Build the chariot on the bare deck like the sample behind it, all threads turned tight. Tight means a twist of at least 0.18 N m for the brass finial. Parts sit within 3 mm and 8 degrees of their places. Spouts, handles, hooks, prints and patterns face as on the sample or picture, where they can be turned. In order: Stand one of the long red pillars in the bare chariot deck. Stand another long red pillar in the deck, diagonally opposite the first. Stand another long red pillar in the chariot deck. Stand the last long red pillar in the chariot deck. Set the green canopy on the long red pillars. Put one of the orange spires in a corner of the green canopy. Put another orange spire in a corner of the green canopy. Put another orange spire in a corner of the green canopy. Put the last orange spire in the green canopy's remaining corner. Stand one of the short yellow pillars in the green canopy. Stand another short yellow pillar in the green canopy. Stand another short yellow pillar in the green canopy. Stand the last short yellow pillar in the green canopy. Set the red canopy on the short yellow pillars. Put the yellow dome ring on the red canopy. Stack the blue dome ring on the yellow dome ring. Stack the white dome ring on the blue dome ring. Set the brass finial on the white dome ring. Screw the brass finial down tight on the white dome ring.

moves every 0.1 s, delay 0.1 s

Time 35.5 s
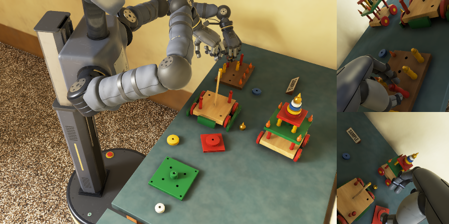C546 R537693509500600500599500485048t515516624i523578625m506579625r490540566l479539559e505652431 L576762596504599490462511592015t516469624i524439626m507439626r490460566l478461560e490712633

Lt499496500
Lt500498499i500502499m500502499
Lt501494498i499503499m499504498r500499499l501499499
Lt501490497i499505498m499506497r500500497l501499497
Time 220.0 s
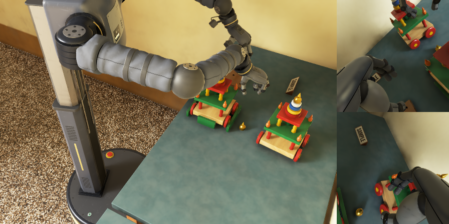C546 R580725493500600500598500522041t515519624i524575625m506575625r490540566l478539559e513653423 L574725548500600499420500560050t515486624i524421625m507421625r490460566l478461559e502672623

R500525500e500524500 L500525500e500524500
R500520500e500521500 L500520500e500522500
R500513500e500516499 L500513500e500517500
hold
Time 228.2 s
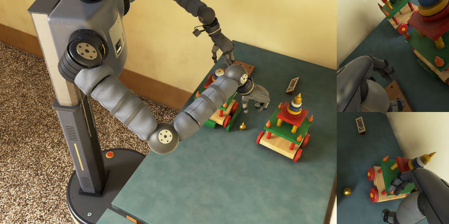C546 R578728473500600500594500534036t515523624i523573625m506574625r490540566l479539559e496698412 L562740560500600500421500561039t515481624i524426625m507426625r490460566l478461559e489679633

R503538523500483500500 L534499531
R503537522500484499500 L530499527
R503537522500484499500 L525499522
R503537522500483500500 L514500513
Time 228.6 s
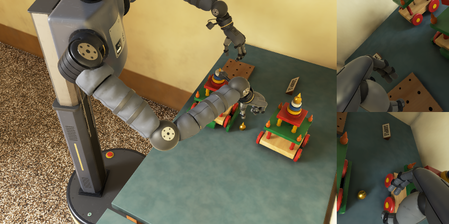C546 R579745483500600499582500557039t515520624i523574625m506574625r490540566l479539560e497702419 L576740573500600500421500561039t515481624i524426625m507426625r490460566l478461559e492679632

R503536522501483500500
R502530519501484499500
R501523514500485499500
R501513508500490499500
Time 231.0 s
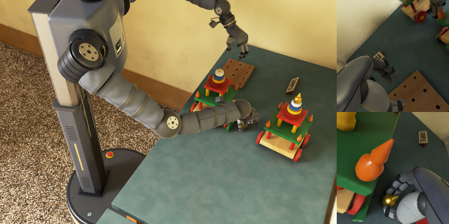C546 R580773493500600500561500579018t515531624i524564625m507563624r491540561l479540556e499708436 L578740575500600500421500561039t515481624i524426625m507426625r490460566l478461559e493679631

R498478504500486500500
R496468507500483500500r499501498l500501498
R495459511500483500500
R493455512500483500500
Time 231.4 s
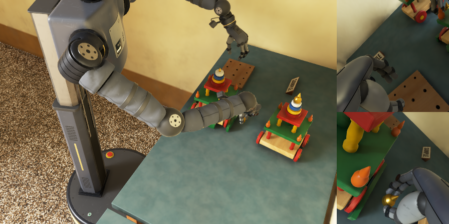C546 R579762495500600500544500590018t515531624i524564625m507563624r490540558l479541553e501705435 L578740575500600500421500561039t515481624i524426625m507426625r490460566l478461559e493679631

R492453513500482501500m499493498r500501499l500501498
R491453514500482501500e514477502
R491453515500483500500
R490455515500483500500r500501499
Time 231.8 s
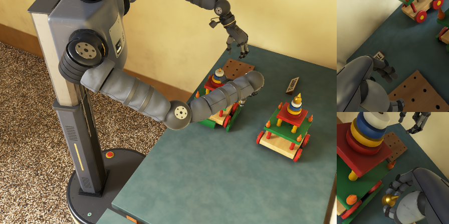C546 R576744500500600500522500598018t515531624i524564625m506563625r490541557l478542551e507696435 L578740575500600500421500561039t515481624i524426625m507426625r490460566l478461559e493680631

R489455516500483501500
R487456517500483501500
R485457518500483501500
R481460519500483500500
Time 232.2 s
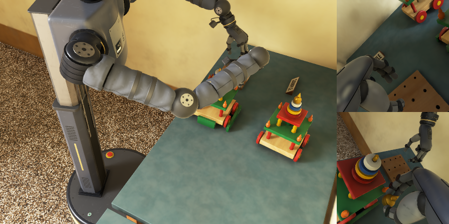C546 R571724507500600500496500600018t515531624i524564625m506563625r490542556l478542551e512687439 L578740575500600500421500561039t515481624i524426625m507426625r490460566l478461559e493680631

R477463518500483500500
R473473515500483501500
R474485510500484501500
R484494505500490500500
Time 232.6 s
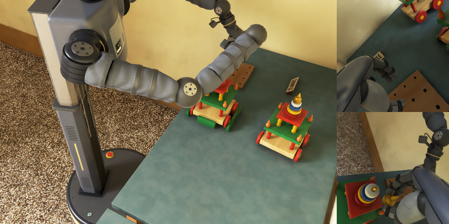C546 R560709516500600500467500595018t515531624i524564625m506563625r490542556l478542551e515681444 L578740575500600500421500561039t515481624i524426625m507426625r490460566l478461559e493680631

hold
R500500500
R500500500
R499500500501500501500
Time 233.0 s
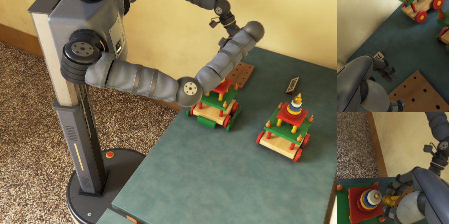C546 R557708516500600500462501593018t515531624i524564625m506563625r490542556l478542551e515681444 L578740575500600500421500561039t515481624i524426625m507426625r490460566l478461559e493680631

R494501500503500500500e498504492
R489502499504500499500
R489503498503500499500
R491504499
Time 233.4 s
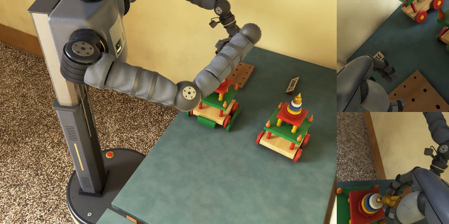C546 R554708516501600504462497592018t515531624i524564625m506563625r490542556l478542551e514683442 L578740575500600500421500561039t515481624i524426625m507426625r490460566l478461559e493679631

R495504500
R499503500
R500502500
hold
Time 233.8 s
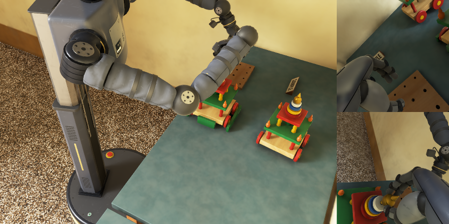C546 R553710516501600504462497592018t515531624i524564625m506563625r490542556l478542551e513685440 L578740575500600500421500561039t515481624i524426625m507426625r490460566l478461559e493679631

hold
hold
hold
R500502500
R500504500
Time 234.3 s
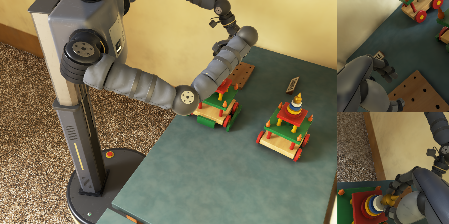C546 R553710516501600504462497592018t515531624i524564625m506563625r490542556l478542551e513685440 L578740575500600500421500561039t515481624i524426625m507426625r490460566l478461559e493679631

R500505500
R499505500
hold
R500500500
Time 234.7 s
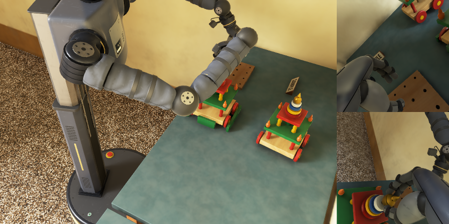C546 R553711516501600504462496592018t515530624i524564625m506562625r490542556l478542551e512686440 L578740575500600500421500561039t515481624i524426625m507426625r490460566l478461559e493679631

hold
hold
hold
hold
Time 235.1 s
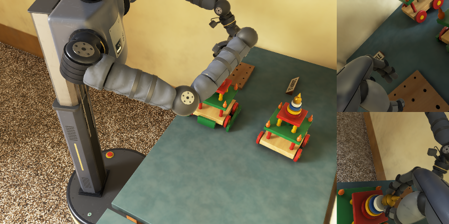C546 R553711517501600504462496592018t515530624i524564625m506562625r490542556l478542551e512686440 L578740575500600500421500561039t515481624i524426625m507426625r490460566l478461559e493680631

hold
hold
R500501499
Ri498491497r500501499
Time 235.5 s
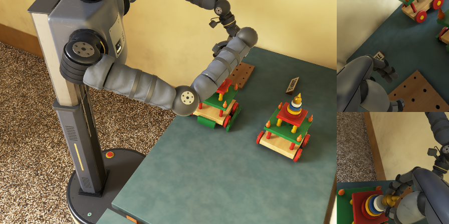C546 R553711517501600504462496592018t515530624i524564625m506562625r490542556l478542551e512686440 L578740575500600500421500561039t515481624i524426625m507426625r490460566l478461559e493679631

hold
R501501500
R500501501
R499501501
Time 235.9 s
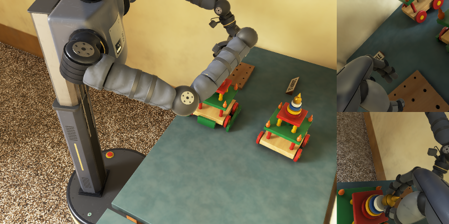C546 R553711516501600504462496592018t515530624i523564625m506562625r490543556l478542551e512686440 L578740575500600500421500561039t515481624i524426625m507426625r490460566l478461559e493679631

hold
R499502500
R498502499
hold
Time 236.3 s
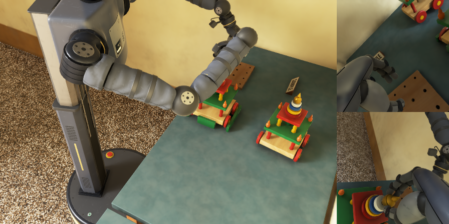C546 R553711517501600504462496592018t515530624i523564625m506562625r490543556l478542551e512686440 L578740575500600500421500561039t515481624i524426625m507426625r490460566l478461559e493679631

R500501498
hold
R502499499
hold
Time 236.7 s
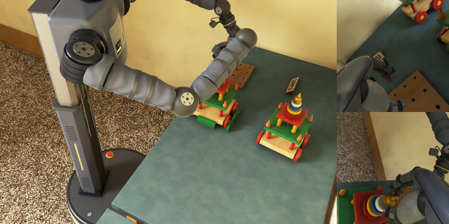C546 R552712516501600504462496592018t515530624i523564625m506562625r490543556l478542551e512687439 L578740575500600500421500561039t515481624i524426625m507426625r490460566l478461559e493680631

R501501500
R500502500
hold
hold
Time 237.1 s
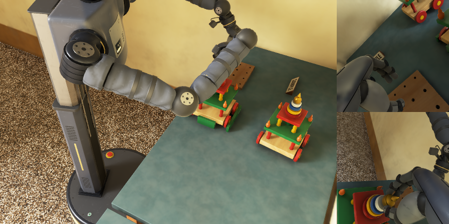C546 R553712516501600504462496592018t515530624i523564625m506562625r490543556l478542551e512687440 L578740575500600500421500561039t515481624i524426625m507426625r490460566l478461559e493679631

R500500500
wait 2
R500501500498500501500
R500502501496500501500
R500503501
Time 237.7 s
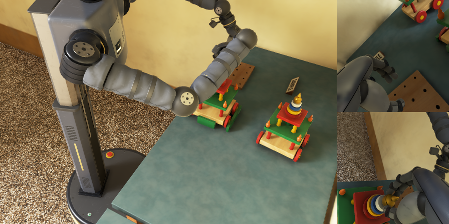C546 R553713516500600503462497592018t515530624i523564625m506562625r490543556l478542551e512686440 L578740575500600500421500561039t515481624i524426625m507426625r490460566l478461559e493679631

R500503500499503500500
R501502499499519500500i499492498m500495498
R501502499499537500500
R500502499500546500500
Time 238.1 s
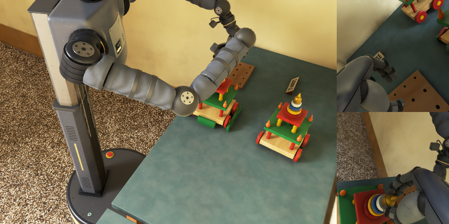C546 R552713517500600500467500594018t515530624i523564625m506562625r490543556l478542551e512687439 L578740575500600500421500561039t515481624i524426625m507426625r490460566l478461559e493679631

R500502500501547500500
R500502500500546500500
R500502500500546500500
R500502501500546500500
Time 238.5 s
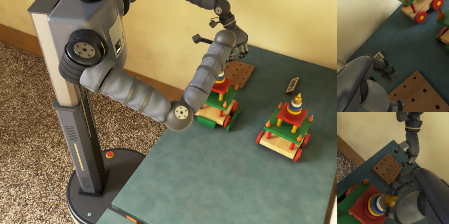C546 R552713516500600500540500592018t515530624i524564625m506562625r490543556l478542551e507692429 L578740575500600500421500561039t515481624i524426625m507426625r490460566l478461559e493679631

R500502501500546500500t501514496i499493498
R501502501500547500500
R501502501500548500500t502514496
R501502501500548500500m500496498e510491529
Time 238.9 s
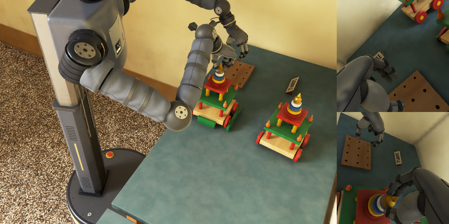C546 R552714516500600500585500553018t514530624i524563625m506562625r490543556l478542551e507695433 L578740575500600500421500561039t515481624i524426625m507426625r490460566l478461559e493680631

R501502501499545500500e516474524
R501502500499528500500e512477515
R501502500499511500500t504516495m500495498
Rt505517495m500494498
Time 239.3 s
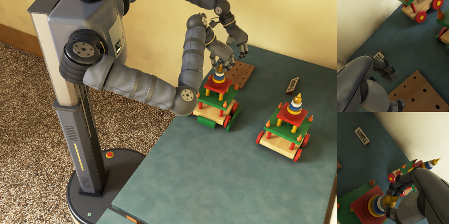C546 R552714517500600500599500488018t513530624i524563625m506562624r490543556l478542551e512688443 L578740575500600500421500561039t515481624i524426625m507426625r490460566l478461559e493680631

R501502499500500500500t505518495i499493498
hold
hold
R501500500
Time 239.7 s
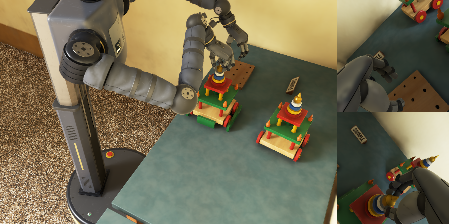C546 R552714516500600500599500487018t514530624i524563625m506562624r490543556l478542551e512688443 L578740575500600500421500561039t515481624i524426625m507426625r490460566l478461559e493679631

hold
hold
hold
R500500500
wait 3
R500500500
hold
hold
Rt505517495i498492498
hold
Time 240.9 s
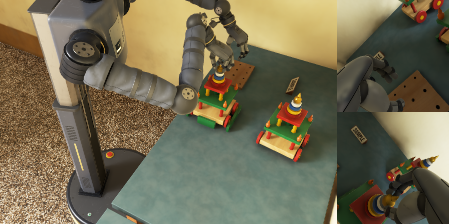C546 R552713516500600500599500487018t514530624i524563625m506562625r490543556l478542551e512688443 L578740575500600500421500561039t515481624i524426625m507426625r490460566l478461559e493679631

Rt502510498i499495499m500497499
Rt499501500i500499500m500499500
Rt499499500i501501500m500501500
Rt499498500i500502500m500503500
Rt500497500i500504500m500504500
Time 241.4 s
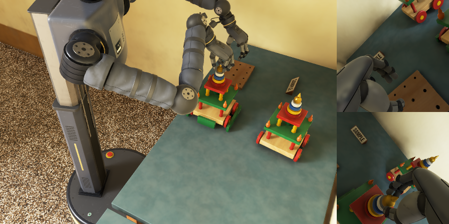C546 R552713516500600500599500486020t515529625i524564626m506563625r490543556l478542551e512688443 L578740575500600500421500561039t515481624i524426625m507426625r490460566l478461559e493679631

Rm500504500
hold
Rt500499500m500502500r500498504l500498504
Ri500501500m500502500r500499503l500499503
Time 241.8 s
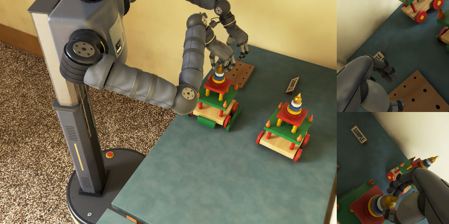C546 R552713516500600500599500486027t514526625i524568626m506567625r490543556l478542551e512688443 L578740575500600500421500561039t515481624i524426625m507426625r490460566l478461559e493679631

Rr500498506l501498505
Rt501499500r500499504l500500503
Rl500500503
Rr500500502l500500502
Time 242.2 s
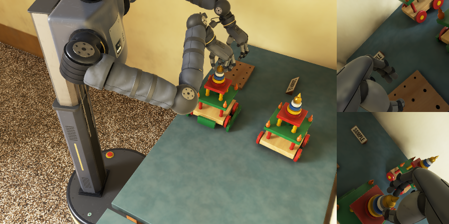C546 R552713516500600500599500486029t515525625i524569626m506569625r490540562l478540556e512688443 L578740575500600500421500561039t515481624i524426625m507426625r490460566l478461559e493679631

Rr500500502
Rr500500502l500500501
R500500500500495500500r500500502l501500501e501495494
R500501500500484500500r500500502e502488482
R500501499500476500500
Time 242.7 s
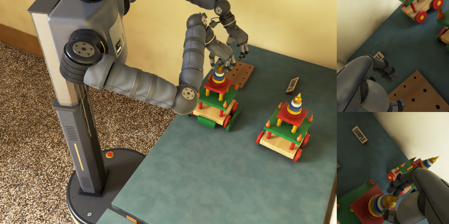C546 R552714517500600500599500489030t515524625i524569626m506569625r490540565l478540558e512687442 L578740575500600500421500561039t515481624i524426625m507426625r490460566l478461559e493679631

R499500498500474500500l500499501e498493475
R499499499501469500500
R499500499501459501500
R499500499500452501500
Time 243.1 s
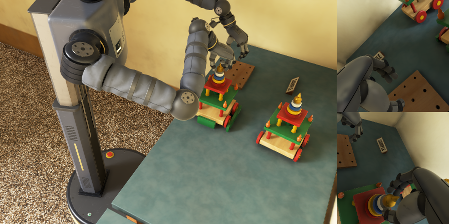C546 R552714516500600500596500529030t515524625i524569626m506569625r490540566l479539560e512683432 L578740575500600500421500561039t515481624i524426625m507426625r490460566l478461559e493680631

R500499499501450500500
R501499500501451500500
R501500500501452500500
R501500501501452500500
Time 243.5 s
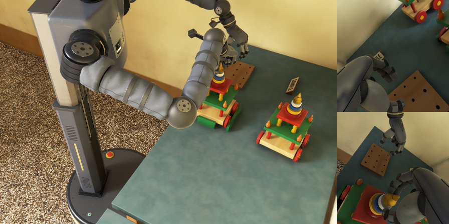C546 R552714516500600499552501586030t515524625i524569626m506569625r490540566l479539560e510682423 L578740575500600500421500561039t515481624i524426625m507426625r490460566l478461559e493680631

R500500501501452500500
R500499500501451500500
R500500500500448500500
R500500500500446499500
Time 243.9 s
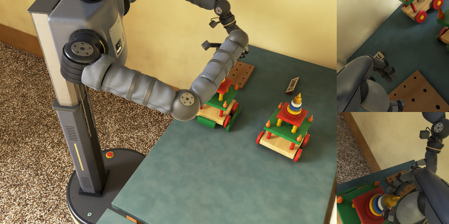C546 R552714516499600500482500598030t515524625i524569626m506569625r490540566l479539560e513681432 L578740575500600500421500561039t515481624i524426625m507426625r490460566l478461559e493680631

R499500501500446500500e512468551
R499500501500454500500e509461545
R501498499500474499500
hold
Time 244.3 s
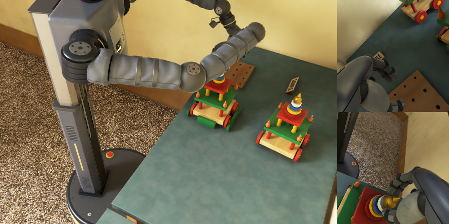C546 R552714516499600500423500564030t515524625i524569626m506569625r490540566l479539560e517669452 L578740575500600500421500561039t515481624i524426625m507426625r490460566l478461559e493679631

R500500498500499500500
hold
hold
R500500502t500506500i500494500m500496500
